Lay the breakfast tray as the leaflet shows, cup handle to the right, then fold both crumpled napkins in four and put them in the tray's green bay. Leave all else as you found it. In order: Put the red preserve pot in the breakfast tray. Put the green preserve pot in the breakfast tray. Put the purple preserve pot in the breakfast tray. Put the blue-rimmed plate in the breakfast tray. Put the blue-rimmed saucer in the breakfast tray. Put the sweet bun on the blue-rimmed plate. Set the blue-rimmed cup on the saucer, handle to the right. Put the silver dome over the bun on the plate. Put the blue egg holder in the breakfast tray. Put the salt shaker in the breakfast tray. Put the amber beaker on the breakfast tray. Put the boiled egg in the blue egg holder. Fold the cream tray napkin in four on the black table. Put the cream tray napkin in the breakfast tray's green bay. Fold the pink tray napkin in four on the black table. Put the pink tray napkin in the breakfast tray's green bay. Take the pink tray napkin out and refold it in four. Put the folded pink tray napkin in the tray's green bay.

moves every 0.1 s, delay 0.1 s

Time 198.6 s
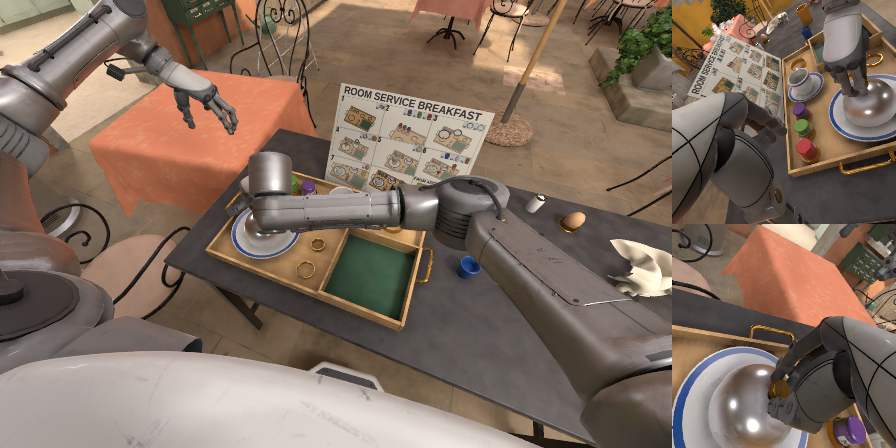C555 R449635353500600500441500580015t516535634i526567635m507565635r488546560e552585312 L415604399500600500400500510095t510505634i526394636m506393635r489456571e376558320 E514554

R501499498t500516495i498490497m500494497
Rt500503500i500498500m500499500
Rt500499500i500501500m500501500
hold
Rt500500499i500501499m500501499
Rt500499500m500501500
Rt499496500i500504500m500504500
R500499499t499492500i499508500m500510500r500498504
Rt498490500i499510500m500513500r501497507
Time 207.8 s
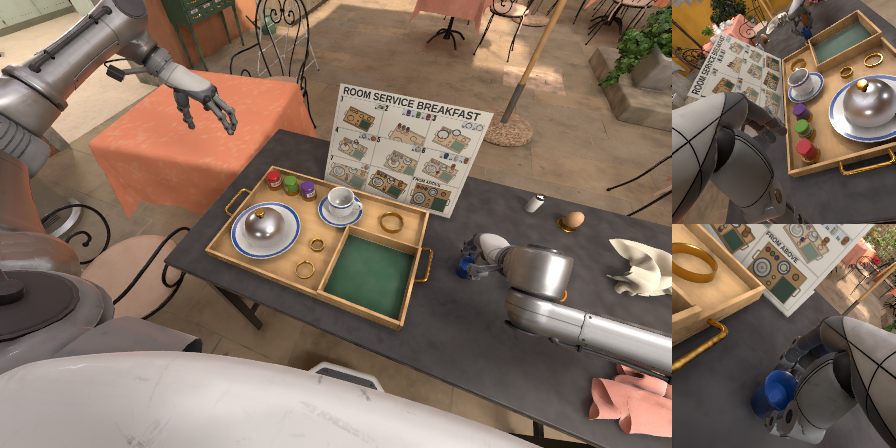C555 R583651322500600500518500598037t514523634i526576635m506576635r489544564e645586239 L415604400500600500400500510095t510505634i526394636m506393635r489456571e375559321 E514554

R500491499t501518496r500501497
R500482499t501518496
R500473498t501518496r500501499
R496465498t501518496r500502499
R490459498t501518496e504479515
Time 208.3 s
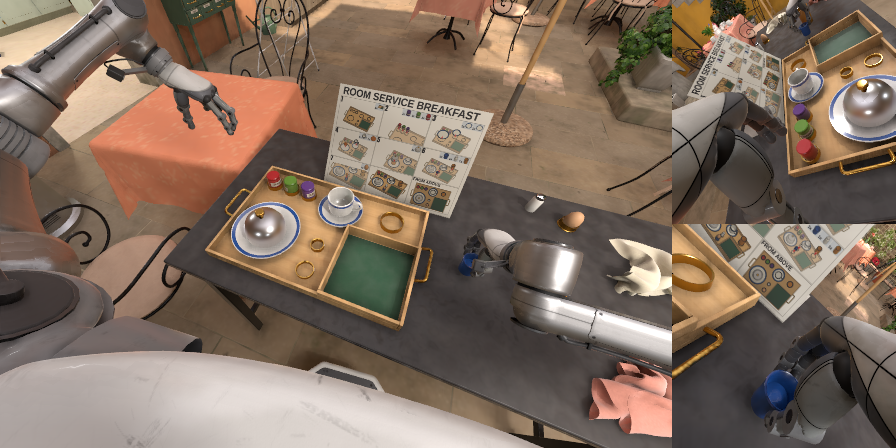C555 R583643322500600500518500598037t514523634i526576635m506576635r489545561e646581240 L415604400500600500400500510095t510505634i526394636m506393635r489456571e375559321 E514554

R480464499499497501500t500518496e500485521
R468476501499492500500t500518496e494499527
R457488502500488500500t500518496e485519530
R452494502500487500500t500518496e471556522
R452496501500488500500t500518496e462567519
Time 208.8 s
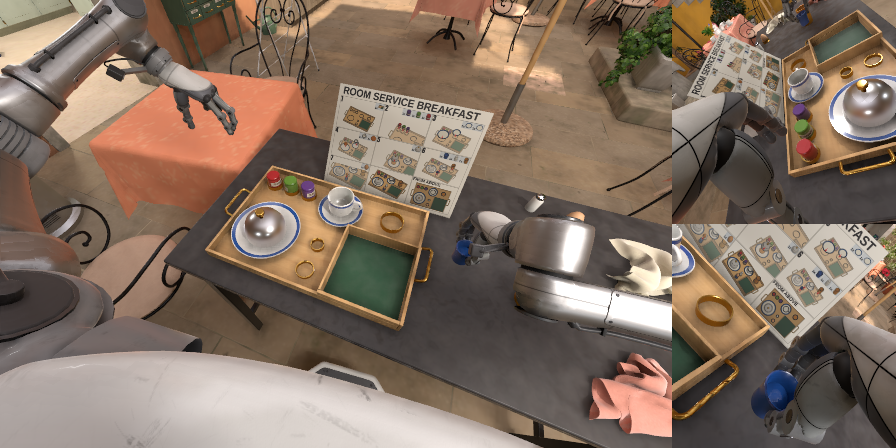C555 R568630323500600500507500600037t514523634i526576635m506576635r489547560e641587252 L415604400500600500400500510095t510505634i526394636m506393635r489456571e375559321 E514554

R453498499500488500500t500518496e464549524
R452498500500488500500t500518496e470525532
R451498500500488500500t500518496e472514536
R451497501500488501500t500518496e472510535
R452498500500488501500t500518496e471508533
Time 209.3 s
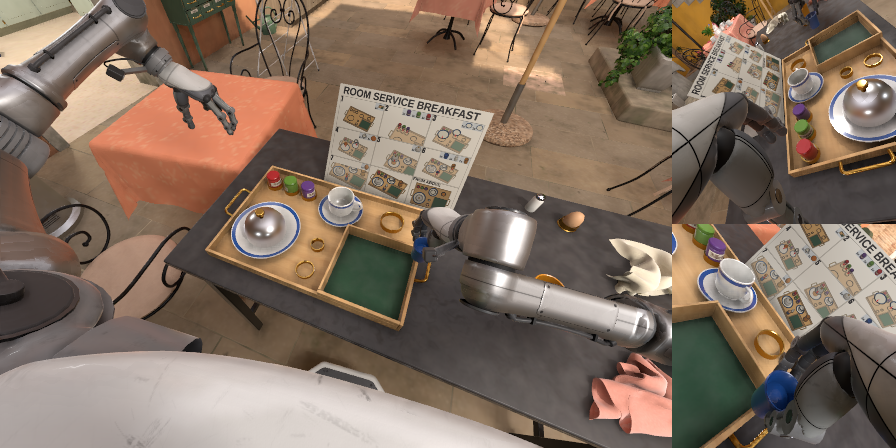C555 R540629323500600500483500599037t514523634i526576635m506576635r489547560e624602267 L415604400500600500400500510095t510505634i526394636m506393635r489456571e375559321 E514554

R453499499500488501500t500518496
R453499498500489500500t500518496
R452499498500489500500t499518496
R452499499501490501500t499518496
R452500498500490501500t499518496e465503526
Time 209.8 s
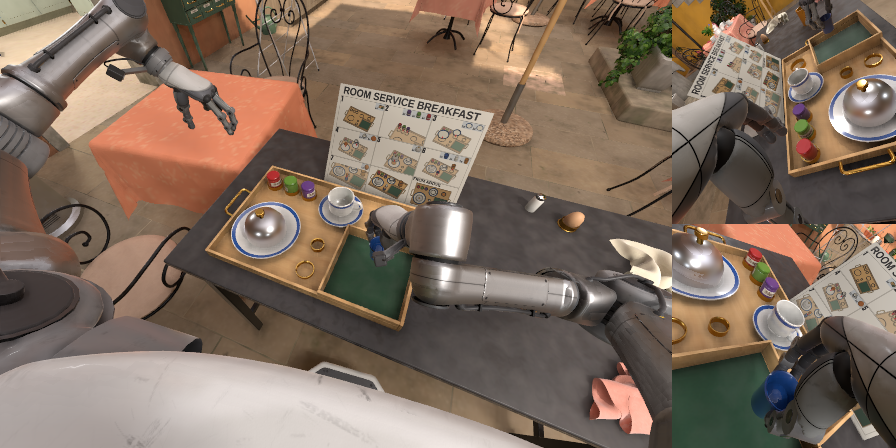C555 R518629323500600499466501594037t514523634i526576635m506576635r489547560e607607283 L415604400500600500400500510095t510505634i526394636m506393635r489456571e375559321 E514554

R453501497500490501500t499518496e465501524
R453501496500490501500t499518496m500492498e464501522
R452501496501490501500t499518496e463501519
R453502497501489501500t499518496
R454505497500489501500t499518496
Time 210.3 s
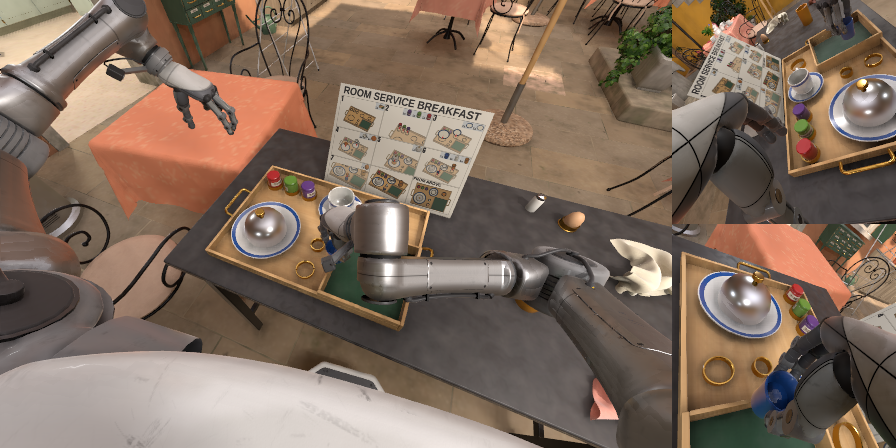C555 R493630323500600500449500586037t514523634i526576635m506577635r489547560e588607294 L415604400500600500400500510095t510505634i526394636m506393635r489456571e375558320 E514554

R462511498500491501500t499518496
R474519498t499518496
R487522499t499517496m500491497
R496519499t499517496
R500513499t498518496
